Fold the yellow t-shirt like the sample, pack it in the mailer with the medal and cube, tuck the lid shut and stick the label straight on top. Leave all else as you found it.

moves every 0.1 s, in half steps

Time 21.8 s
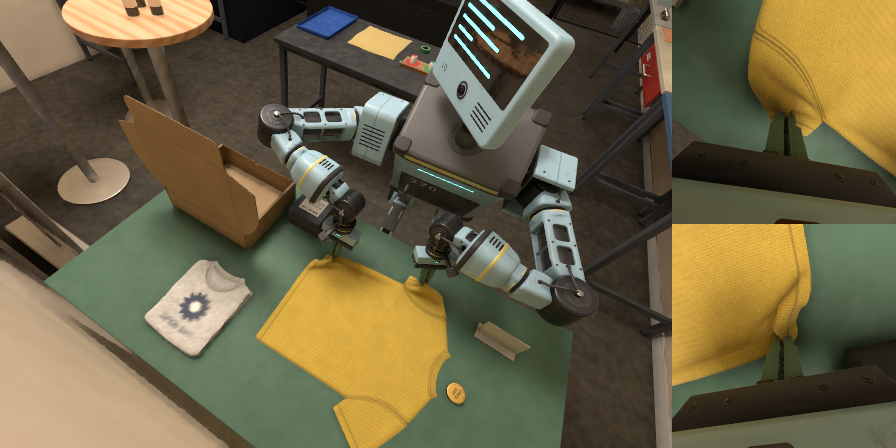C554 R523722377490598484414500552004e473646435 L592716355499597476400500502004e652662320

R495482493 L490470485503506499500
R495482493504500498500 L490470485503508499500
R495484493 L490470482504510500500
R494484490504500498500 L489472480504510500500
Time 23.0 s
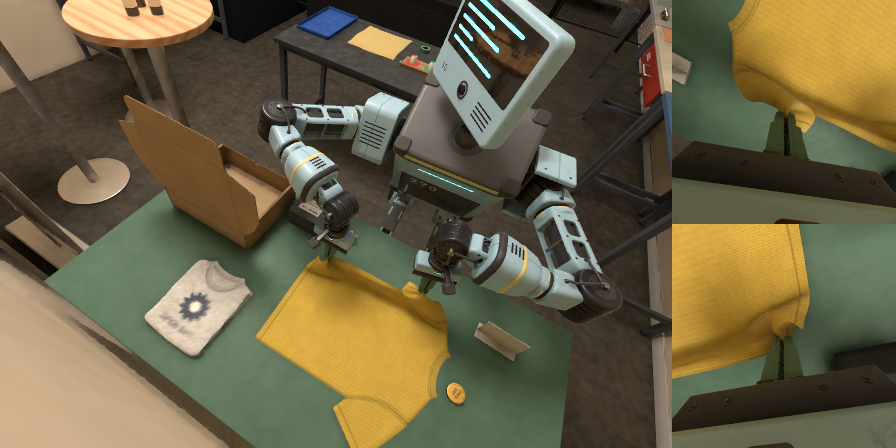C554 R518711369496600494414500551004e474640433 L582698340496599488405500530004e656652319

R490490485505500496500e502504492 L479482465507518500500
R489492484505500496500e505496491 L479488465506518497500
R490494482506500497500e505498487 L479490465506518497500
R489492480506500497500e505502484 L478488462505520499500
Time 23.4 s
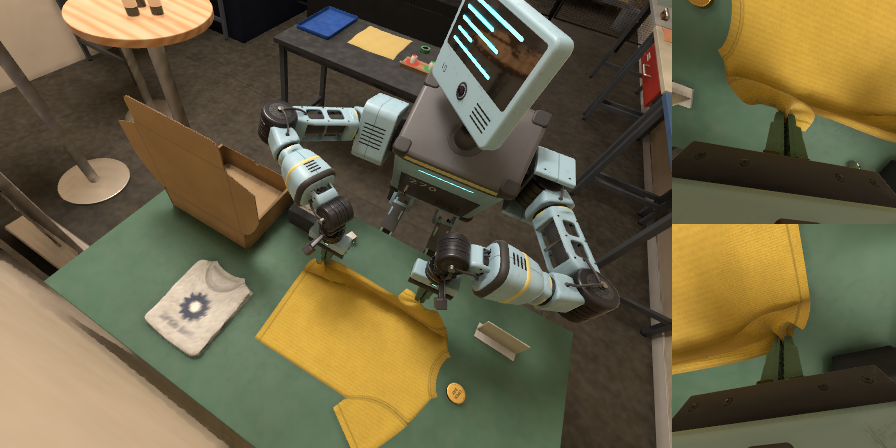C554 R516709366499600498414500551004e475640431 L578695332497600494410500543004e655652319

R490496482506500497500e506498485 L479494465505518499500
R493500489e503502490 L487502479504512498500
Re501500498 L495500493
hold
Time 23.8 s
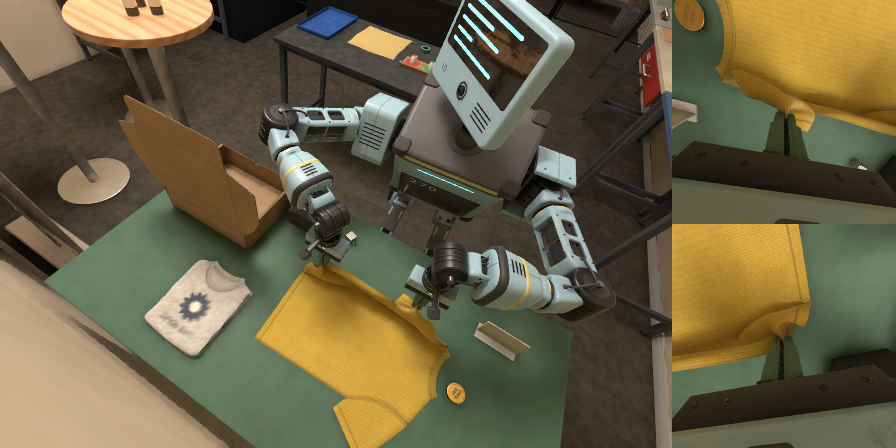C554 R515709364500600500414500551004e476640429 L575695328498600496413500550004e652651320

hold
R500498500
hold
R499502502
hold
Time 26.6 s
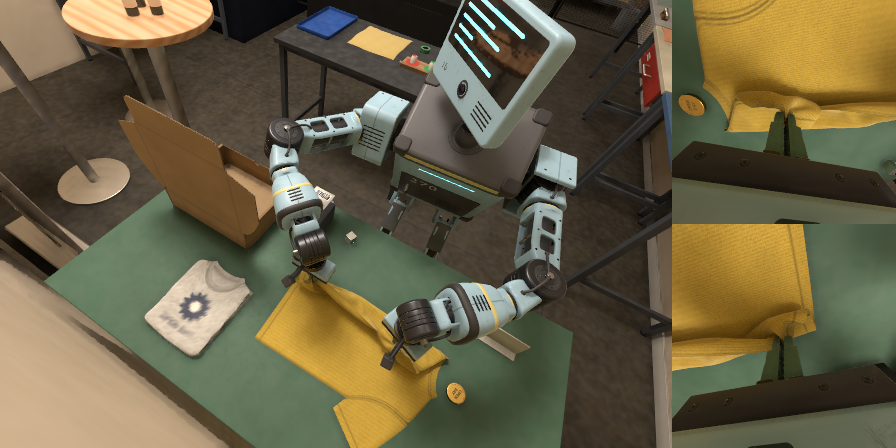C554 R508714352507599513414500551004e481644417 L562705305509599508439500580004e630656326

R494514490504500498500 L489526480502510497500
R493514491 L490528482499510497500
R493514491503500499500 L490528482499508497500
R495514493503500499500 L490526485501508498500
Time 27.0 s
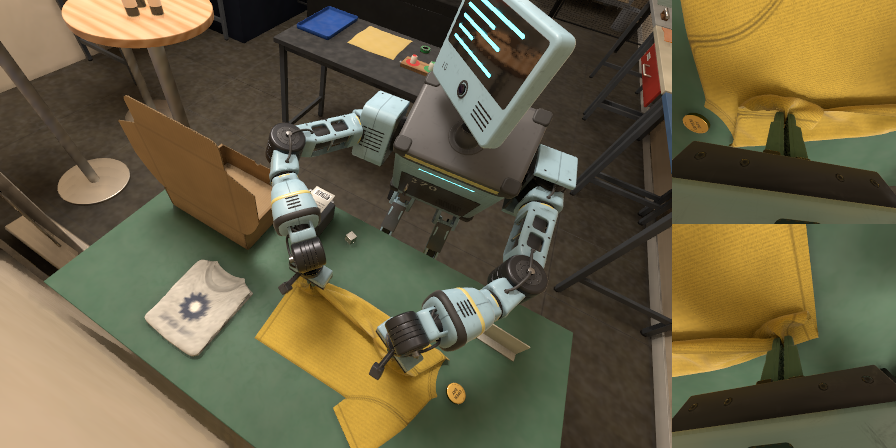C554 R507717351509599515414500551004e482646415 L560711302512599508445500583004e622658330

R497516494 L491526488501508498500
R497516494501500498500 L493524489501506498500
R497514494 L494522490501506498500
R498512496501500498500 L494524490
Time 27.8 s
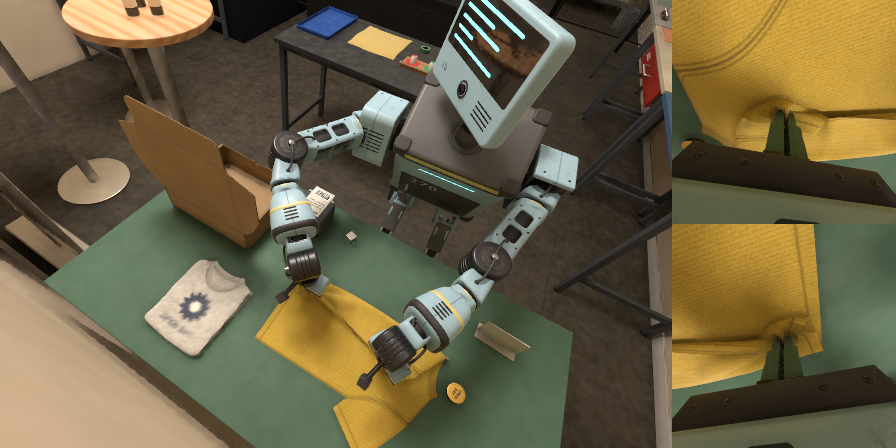C554 R505723348510598518414500551004e484649412 L557721297516598509451500587004e609662340

L501500498
hold
hold
hold
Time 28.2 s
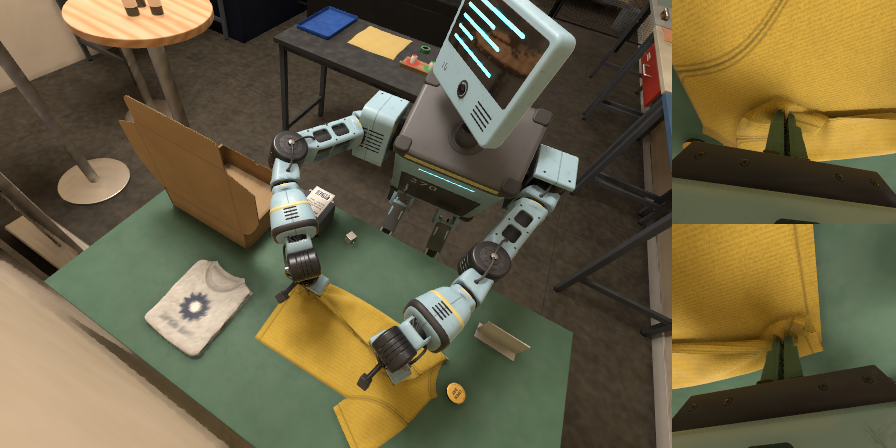C554 R506723348510598518414500551004e484649412 L557721297515598509451500587004e608662341

hold
R501500498
hold
hold
R500500500
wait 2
R502492501501500498500
R502486504502500497500
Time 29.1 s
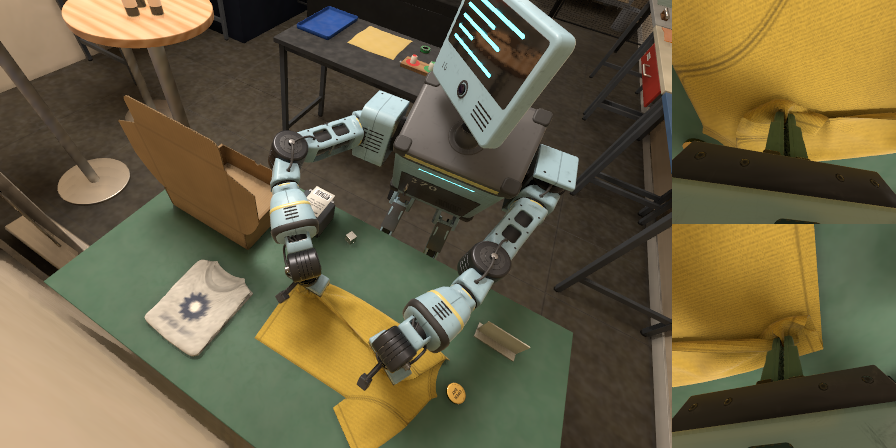C554 R506722348511598518414500551004e484649412 L557721297515598509452500587004e608662341

R503482506504500498500
R504482509505500499500
R507482511506500497500
R509484512507500495500
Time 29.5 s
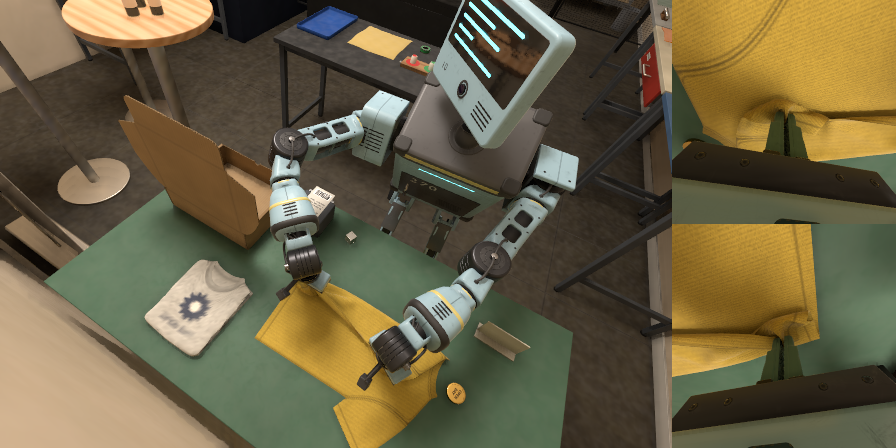C554 R507718351513597522414500551004e484647412 L557721297515598509452500587004e608662341

R508486514509500493500
R509490517509500493500
R509496519510500494500e497508505
R510502518510500494500
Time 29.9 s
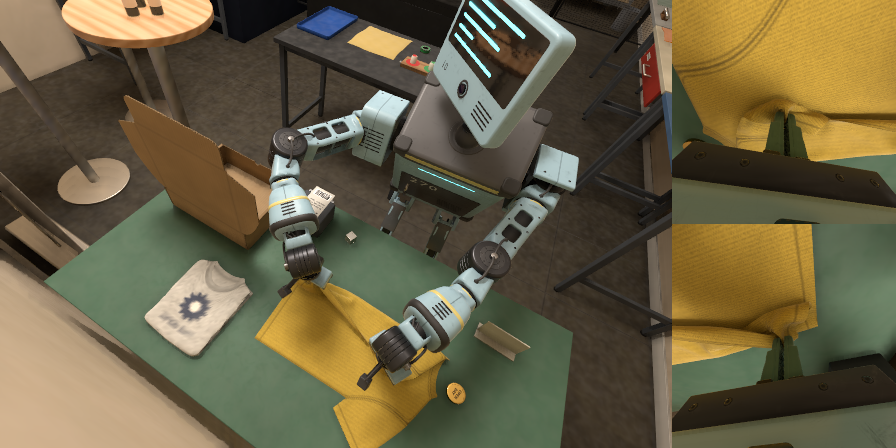C554 R509716354517594529414500551004e484648412 L557721297515598509452500587004e608662341

R510508515509500496500
R508512514507500495500
R506514513506500497500
R505514512506500497500
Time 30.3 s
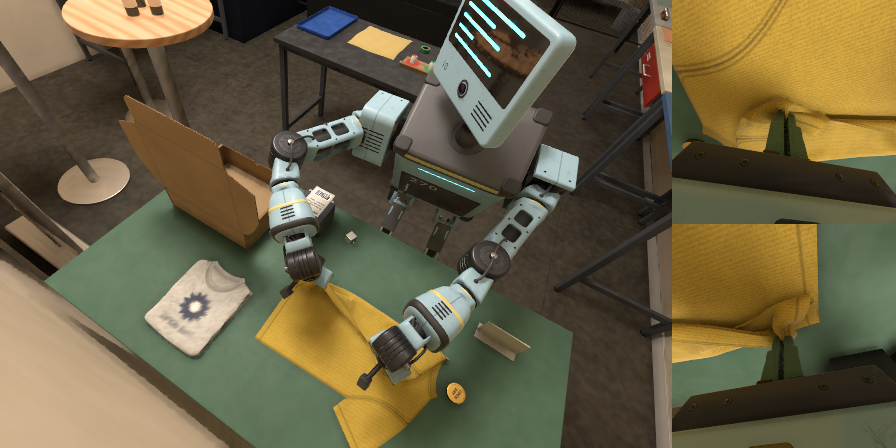C554 R511719357520592534414500551004e484649412 L557721297515598509452500587004e608662341

R505514507
R502514504
R501508503501500498500
hold
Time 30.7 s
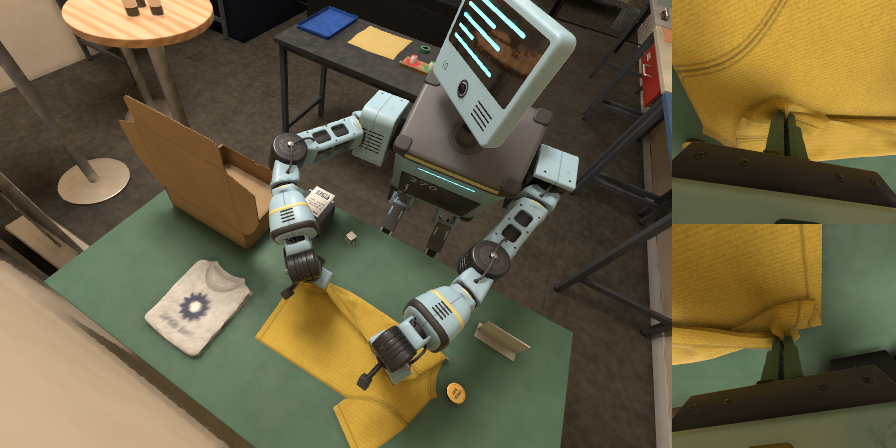C554 R511721358521591535414500551004e484651412 L557721297515598509452500587004e608662341

R500500500
hold
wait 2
R497498498499500502500
R496496495497500505500
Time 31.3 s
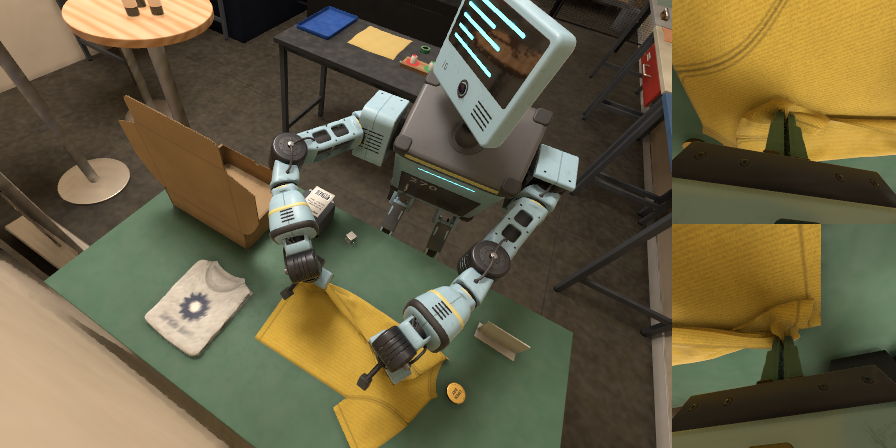C554 R511720358520592534414500551004e484651412 L557721297515598509452500587004e608662341

R493496491494500506500
R491496488493500505500
R486496485490500506500
R483496481486500508500
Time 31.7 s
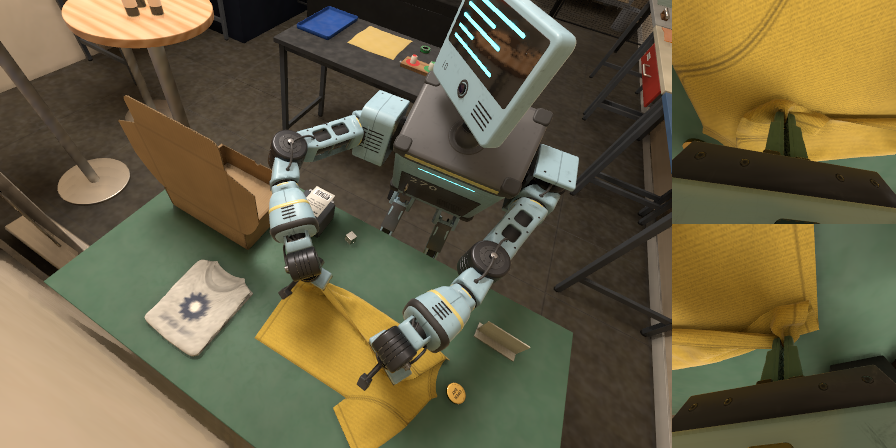C554 R509720355516595528414499551004e483649412 L557721297515598509452500587004e608662341

R482498480483500509500
R482502480483500509500
R483506481485500510500
R483506481485500510500
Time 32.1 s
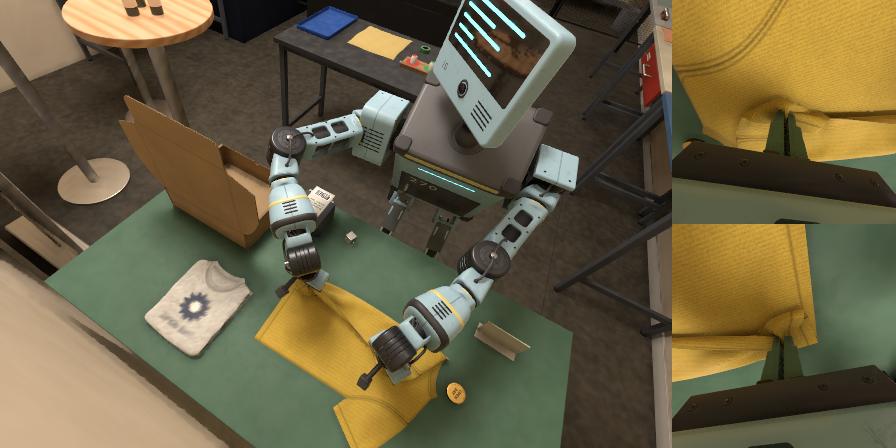C554 R505720350509598517414499551004e482648414 L557721297515598509451500587004e608662341

R487506483487500506500
R489508487490500506500
R492510490493500505500
R494508494495500504500
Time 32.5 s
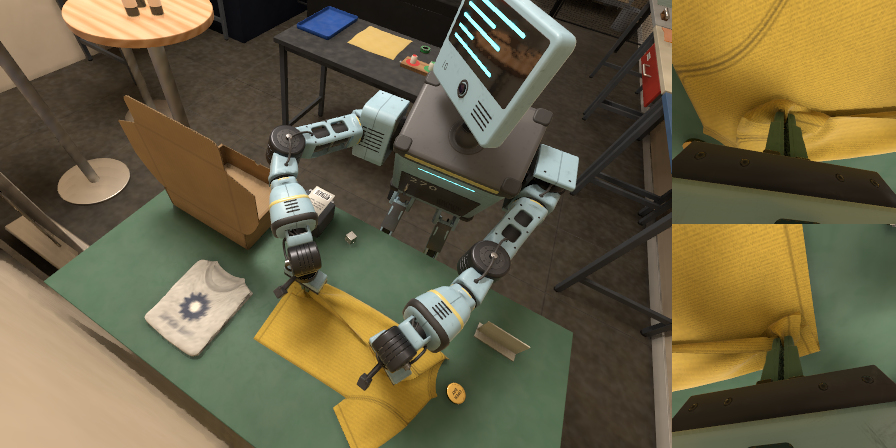C554 R503722348506599510414500551004e482648415 L557721297515598509451500587004e608662341

hold
R498502499
hold
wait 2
R500500500500500500514 L500500500500500500514
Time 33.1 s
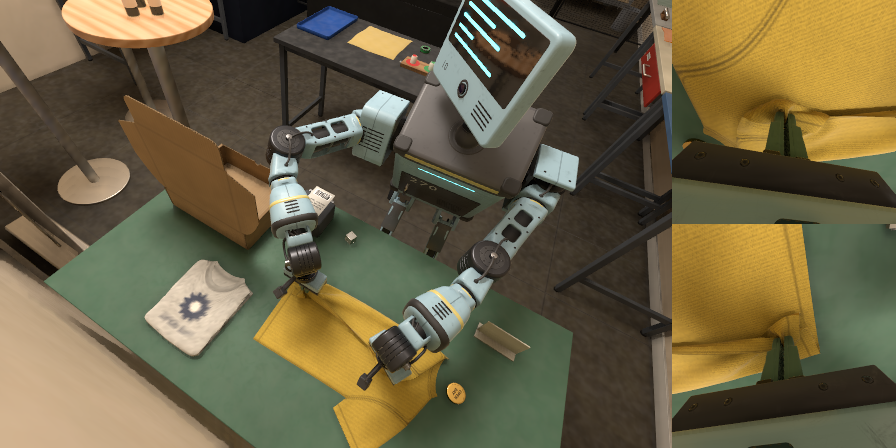C554 R502723347505599509414499551004e482648415 L557721297515598509451500587004e608662341

R500500500500500500505 L500500500500500500505
R500498500500500500510 L500500500500500500513
L500498500
R500498500
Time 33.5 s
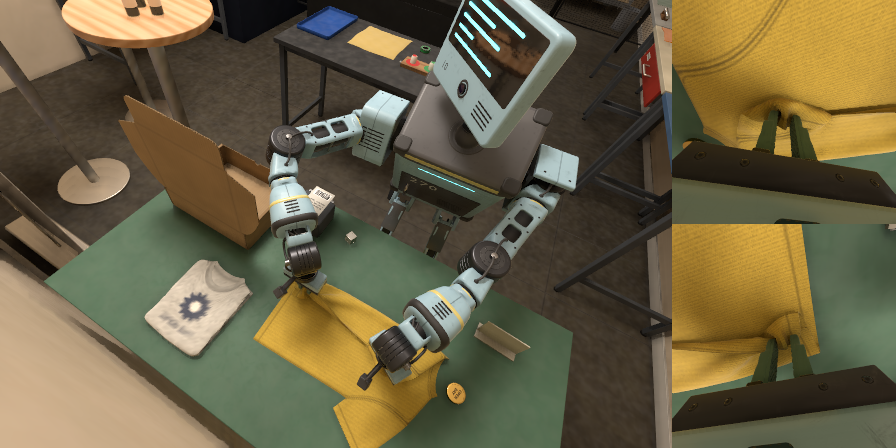C554 R502722347505599509414499551019e482648415 L557721297515598509451500587019e608662341

hold
hold
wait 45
R500500500500500500513 L500500500500500500513
R500498500 L500498500
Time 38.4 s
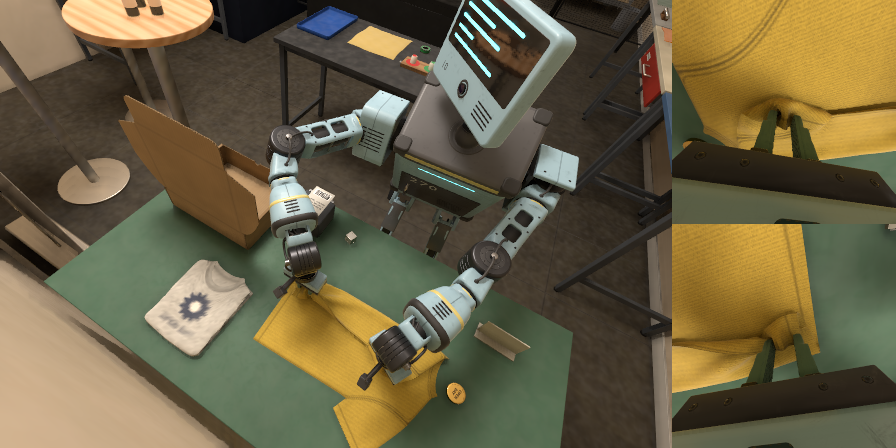C554 R502722347505599509414499551032e482648415 L557721297515598509451500587028e608662341

R500498500500500500516 L500498500500500500522
R500498500 L500498500
R500498500500500500507 L500498500500500500507
hold
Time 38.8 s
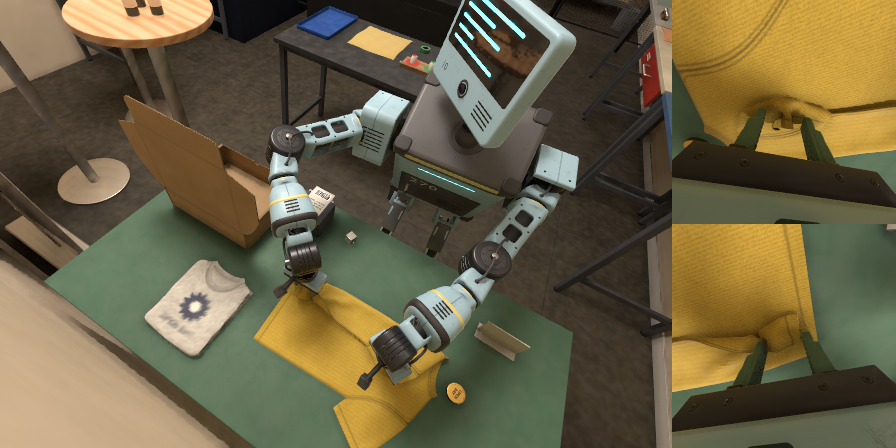C554 R502722347505599509414499551050e482647415 L557720297515598509451500587050e609661341

R500496500 L500496500
R502488501497500501500e494500510 L499490502498500503500
R502480501495500501500 L501480503497500505500
R501474503495500501500 L504472505496500507500
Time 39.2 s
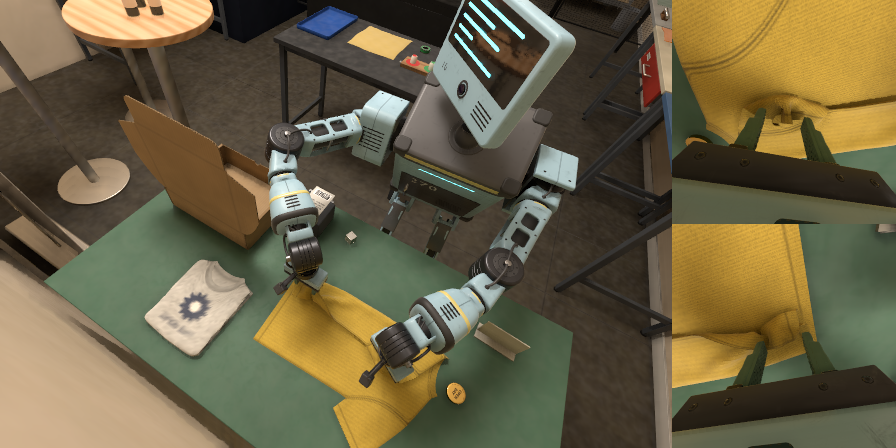C554 R503718348504600507414500551050e481647416 L557717298513599507452500587050e614661336

R502468501494500503500 L502470508495500509500
R501472503494500503500 L503472506496500507500e539482472
R502474504494500503500 L503474506498500508500
R508474510494500503500 L505474512497498510500
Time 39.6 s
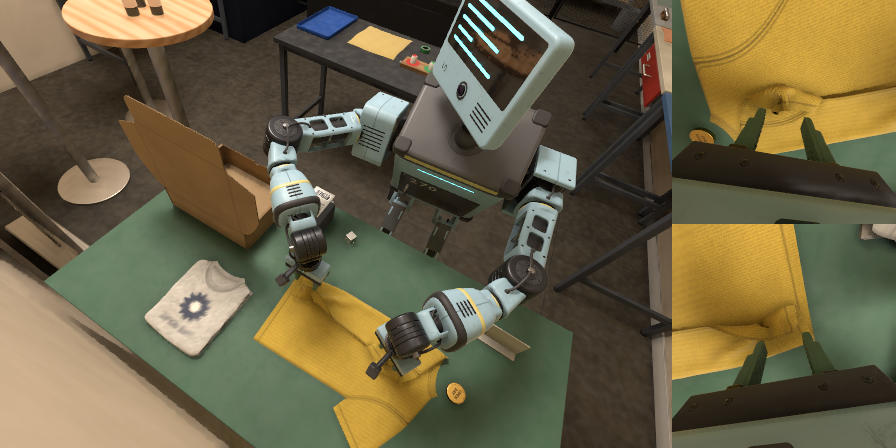C554 R503712348502600502414500551050e480644420 L558711299507600503451500587050e624657330

R518468513490500506500 L509472517493496512500
R524462519485500510500 L515466522489494515500
R528456523482500510500 L516460528489492519500
R530450527480500511500 L519454532487492522500
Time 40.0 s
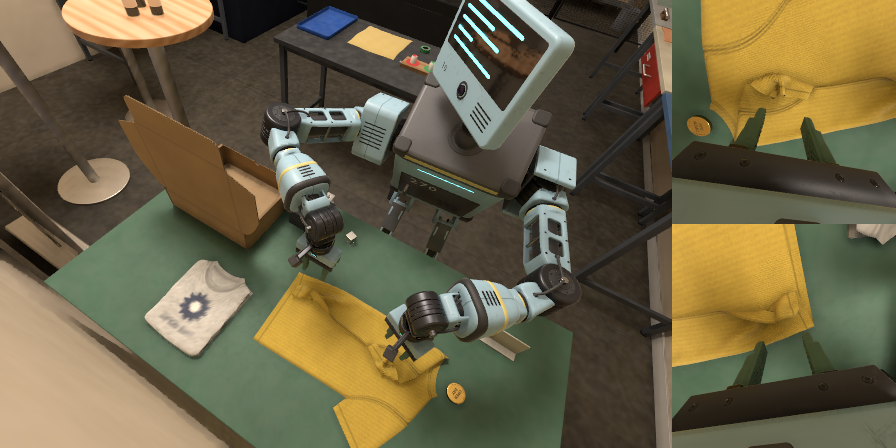C554 R508704353494599490414500551050e478638426 L561703304494600495447501585050e637655323

R534446529479498513500 L519450534486492524500
R534446529479500513500e494476534 L519448534486492524500e568478487
R534446529479500513500e497476528 L519448534487492522500
R532448528480500511500e499476525 L519452532485494521500
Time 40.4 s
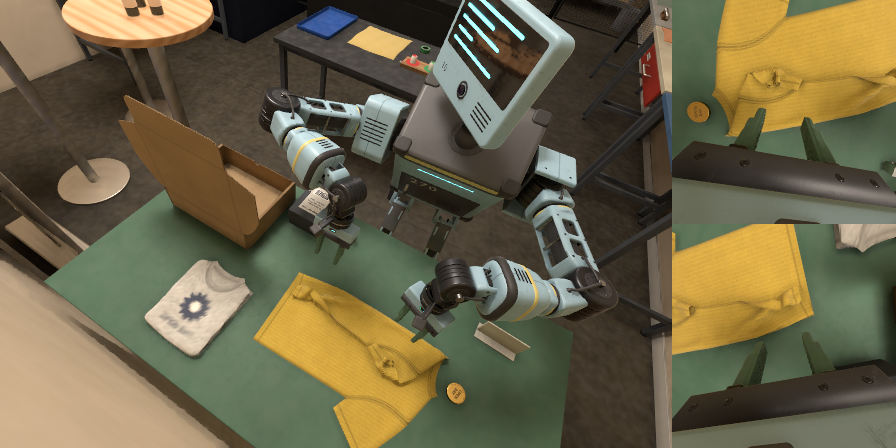C554 R515693358486596475414500551050e476632433 L565693311479596484442501581050e653651320

R529454526482500510500 L518456529486494520500
R523460520485500510500 L515460525490494517500
R519468516489500507500 L511470520493496512500
R511482509494500503500 L506484510496498507500
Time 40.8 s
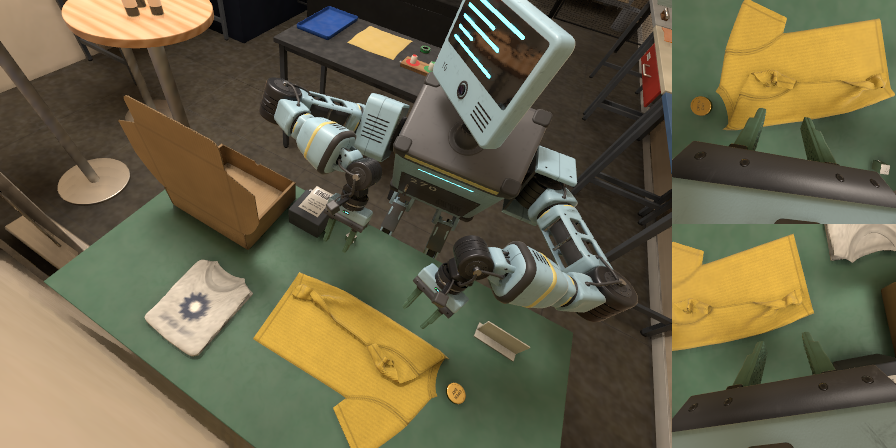C554 R521683363479591463414500551050e477627437 L569684317467591474439500579050e661648319

L501494503
hold
hold
R497504498503492499500 L499506497499508497500
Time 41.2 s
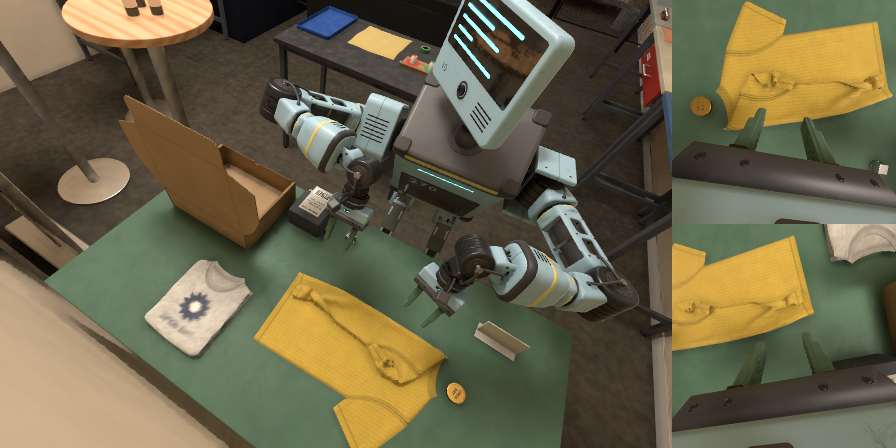C554 R521683363479591463414500550050e477627437 L569683317467591474439500579050e662648319

R494510494506486501500 L497510494500514496500
R491514492506482501500 L493512491501518494500
R490514489506478501503 L494512490500520493503
R487514490508476502500 L494516490500524493500
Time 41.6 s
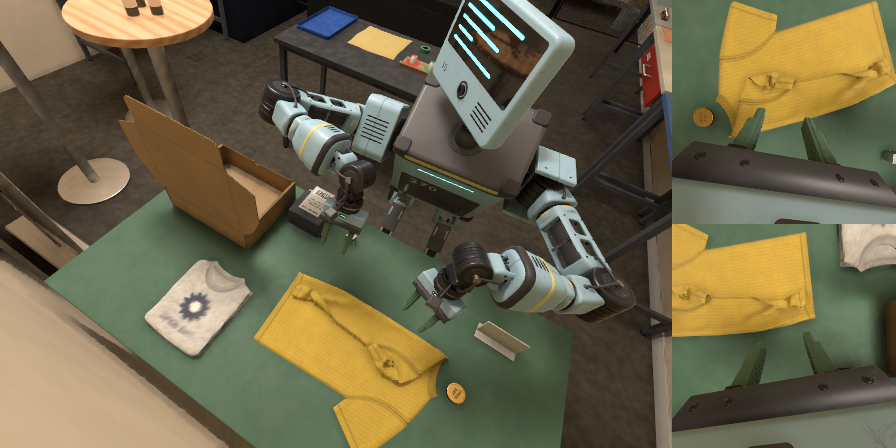C554 R519686362483592465408498539053e476629438 L568686315468592478449503586052e661649319

R487516490508474502500e495516501 L494516490500526493500
R485518489508472502500e495518501 L493518489498528492500
R485518489510470503500e497514498 L493518489499528490500
R484518488510468503500e497514498 L494520487499530490500
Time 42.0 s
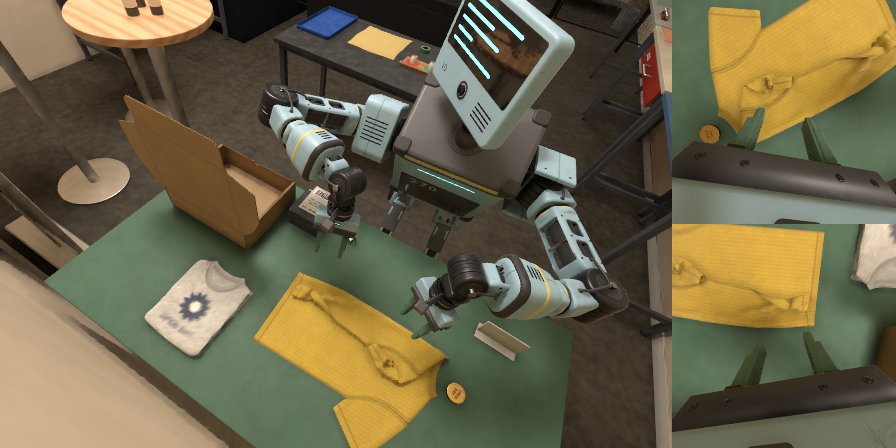C554 R516690359489594468401494515053e475632438 L566690312470594484471507595053e659651319

R485520486510466503504 L493520484499532490504
R482522487510466503500 L492522486499534490500
R482522487512466503500 L493522484499534490500
R480522486512464503500 L493524484500534488500e482500503
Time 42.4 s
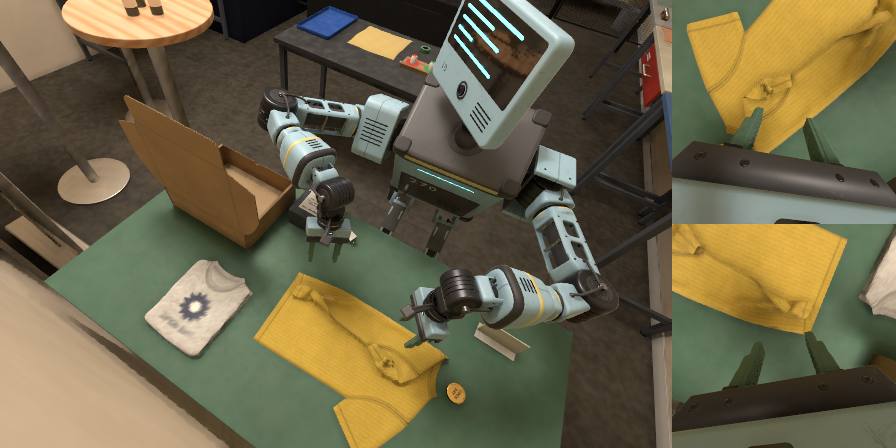C554 R512695356495596474401492489057e475634437 L564695309475596491497508600057e655653319

R483522485511464504500 L493522484500536488503
R482524487511464504500e501518482 L493520484497536489500
R480522486512464503504 L493524484498534487500
R479520488511464502500 L494522483500534488500
